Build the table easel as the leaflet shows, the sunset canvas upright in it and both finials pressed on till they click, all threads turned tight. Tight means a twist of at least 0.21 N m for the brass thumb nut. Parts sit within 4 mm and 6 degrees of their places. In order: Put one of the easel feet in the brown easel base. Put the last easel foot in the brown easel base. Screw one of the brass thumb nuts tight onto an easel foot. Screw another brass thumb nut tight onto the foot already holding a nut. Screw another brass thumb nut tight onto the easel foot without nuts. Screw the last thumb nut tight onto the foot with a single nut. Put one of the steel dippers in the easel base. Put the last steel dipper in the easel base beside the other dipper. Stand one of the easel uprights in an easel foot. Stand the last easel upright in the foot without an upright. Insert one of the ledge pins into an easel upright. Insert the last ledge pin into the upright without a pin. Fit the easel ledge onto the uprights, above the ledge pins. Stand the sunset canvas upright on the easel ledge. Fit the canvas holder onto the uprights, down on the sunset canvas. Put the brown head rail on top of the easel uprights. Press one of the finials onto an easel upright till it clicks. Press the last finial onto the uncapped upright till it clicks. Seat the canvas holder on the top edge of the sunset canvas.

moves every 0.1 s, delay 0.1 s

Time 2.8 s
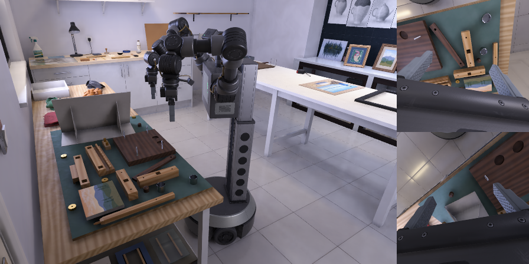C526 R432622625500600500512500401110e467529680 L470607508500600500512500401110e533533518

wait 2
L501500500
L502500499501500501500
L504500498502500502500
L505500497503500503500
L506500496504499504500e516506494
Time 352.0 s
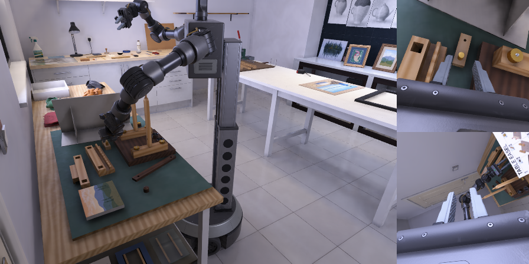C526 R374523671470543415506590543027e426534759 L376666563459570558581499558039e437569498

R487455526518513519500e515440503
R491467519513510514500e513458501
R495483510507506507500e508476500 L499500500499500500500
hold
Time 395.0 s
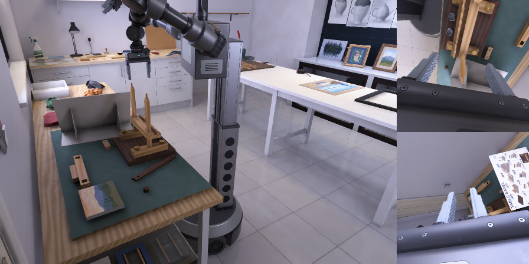C526 R362506655458551425484578561027e410515744 L423584578501600499414500449090e439491524

L500500498500500500520
L498500491500501502500
L494500480500502505500
L488500463500503509500
L484499448501505511500e527502454
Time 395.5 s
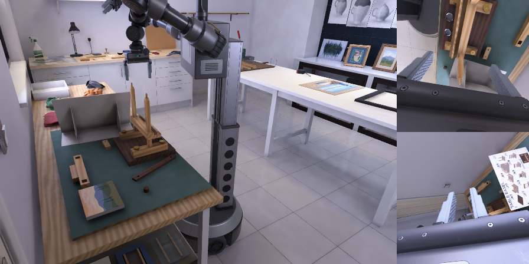C526 R362506656458551424484578561027e410515744 L421584573497600498413496451110e442491518

L480499436501506514500e535506444
L479499431500507515500e541510441
L479499430500506516500
L479499431499506516500
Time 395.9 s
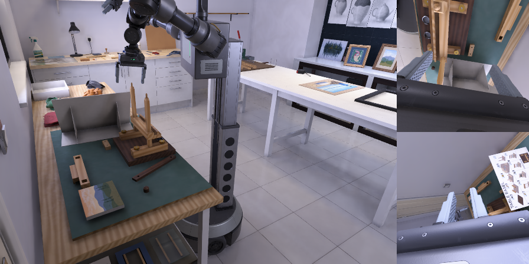C526 R362506655458551424484578561027e410515744 L415584553482598500411484457110e453493502

L478498431499506516500
L478498431498507516500
L478498430498506516500e554530458
L478499430498506516500
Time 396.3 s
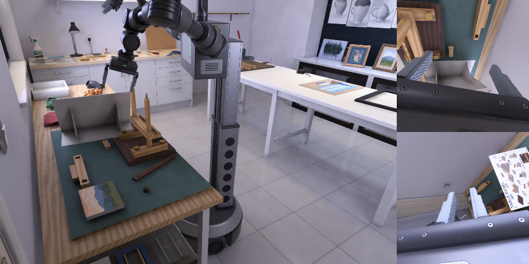C526 R362506655458551424484578561027e410515744 L406583524460592502414463466110e476506478

L478498430498505516500
L480500432497505516500
L485508438497505517500
L493519444497506517500
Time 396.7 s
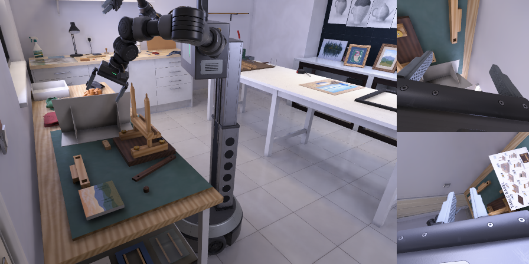C526 R362506655458551425484578561027e410515744 L398583498443582503420446473110e494519468

L504535455497506517500e546539487
L513547465496505517500
L519556473496504517500
L522559477496504517500
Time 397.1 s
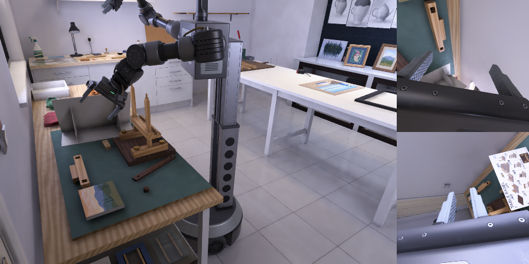C526 R362506655458551425484578561027e410515744 L399595483429570505430431481110e507530464

L523559479496504517500
L523560479496504517500
L523560478496504517500
L523560478496504517500e478533503
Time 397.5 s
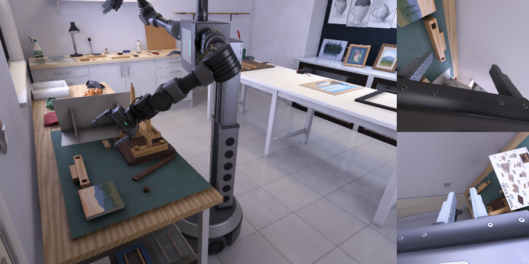C526 R362506655458551425484578561027e410515744 L409620473415552505448416489110e516545464

L524560478495503517500
L524560479495503517500
L522555483495503515500
L519549487496503514500
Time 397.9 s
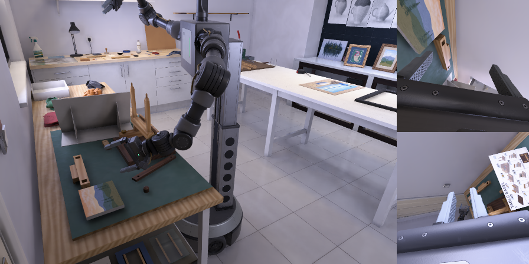C526 R362506655458551425484578561027e410515744 L418642464406534506466406497110e505565468

L516540490497502512500
L513532494498501509500e504565532
L508520497499500506500e507544525
L504511499
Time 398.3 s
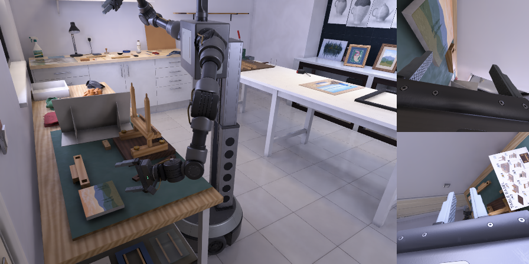C526 R362506655459551425484577561027e410515744 L423655460403522508478402502110e504585476

L501503500
hold
hold
hold
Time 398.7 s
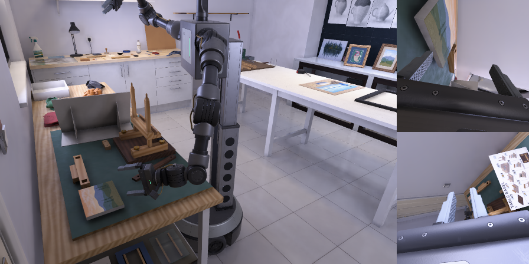C526 R362506655458551425484578561027e410515744 L424658459402520507480402502110e506591480

hold
L497503501
L494506501
L489512502
L486515501500499499500
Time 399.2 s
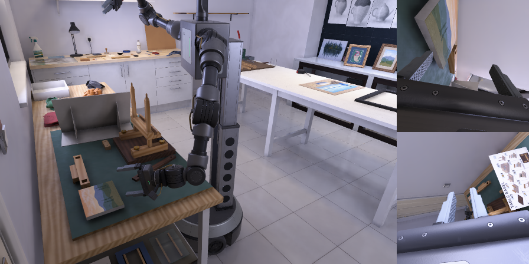C526 R362506655458551425484578561027e410515744 L422660460402520507481402502110e504594483

L486515502
L489510500
L495506501
L498502500
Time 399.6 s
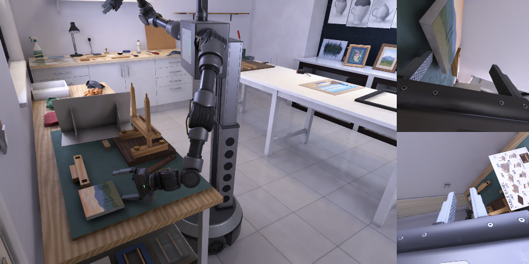C526 R362506655458551425484578561027e410515744 L418664460402520507480402501110e502600487

hold
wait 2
L500500500
L500501500
L500502500
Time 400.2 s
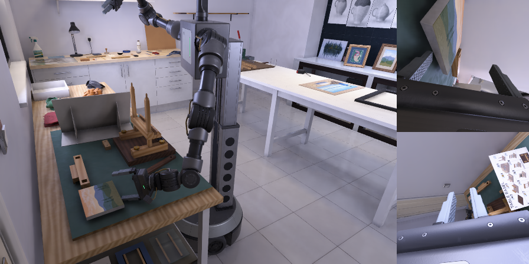C526 R362506655458551425484578561027e410515744 L418664460402520506480402502110e501601489

L501503500
L501503500
L501503500
L500502500
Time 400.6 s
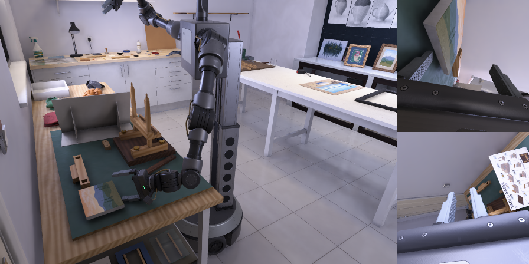C526 R362506655458551425484578561027e410515744 L418665460402520506480402501110e501604491

L500500500
hold
hold
hold
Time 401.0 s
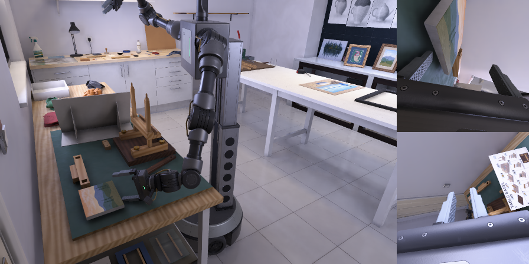C526 R362506655458551425484578561027e410515744 L418665460402520506480402501109e501604491

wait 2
L499500500
L498500500
L496500500
L493500501
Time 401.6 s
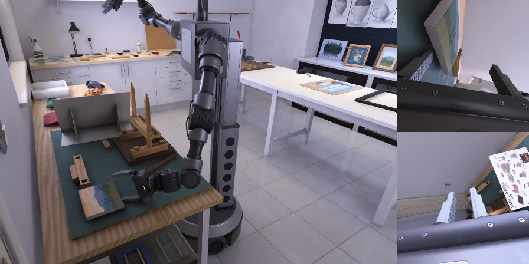C526 R362506655458551424484578561027e410515744 L418665460402520506480402502110e501603491

L491500501
L489500501501500501500
L490500501
L492500501
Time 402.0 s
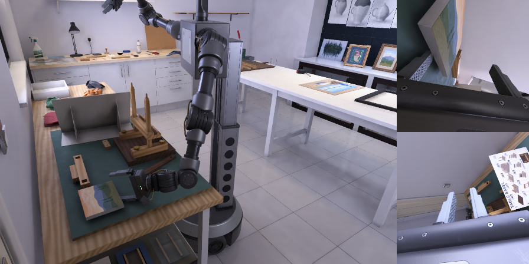C526 R362506655458551425484578561027e410515744 L414665460402520507480402501109e499606494

L494500501
L495500501
L498500500500500500460
L498500499502499499460
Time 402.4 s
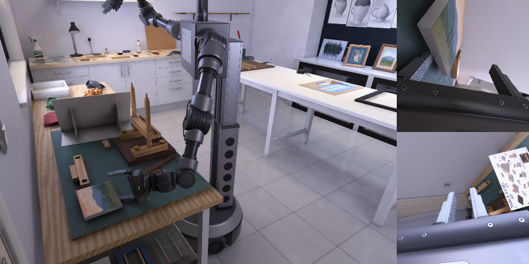C526 R362506655458551424484578561027e410515744 L413665460402520507480402501109e498606495

L497500498504499497460
L496500495507498495460
L497501494509498493460
L497502493511498492460
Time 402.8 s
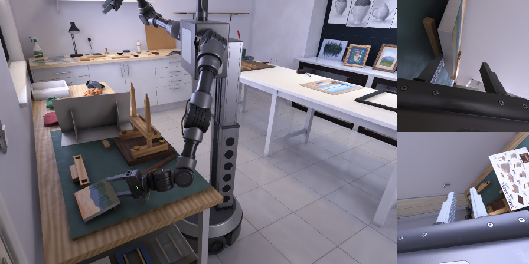C526 R362506655458551425484578561027e410515744 L411666459403524506476403494069e497602491

L497502494512498491460
L497501495510498493460
L498501496507499495465
L499501498
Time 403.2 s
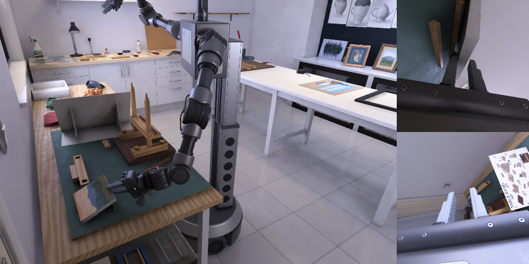C526 R362506655458551425484578561027e410515744 L410666457406532507467408480016e496595485

L499500499
L499496500
L499491500
L500482499
